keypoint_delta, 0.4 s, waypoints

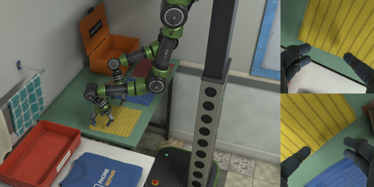R -127 1352 1713, -12 99 4, -62 -10 78, 57, tips 0 -38 145, 12 36 146, -12 36 146. L -207 1349 1498, -16 99 7, 99 16 -3, 56, tips 0 37 146, 12 -36 147, -12 -36 146. Base. Camera 1401, 1 60 80, 100 -1 0

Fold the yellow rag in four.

R524506479531501527477499470t500499500i500501500m500501500 L532507500514500476510505516t500501499i500499500m500499500 B500500500
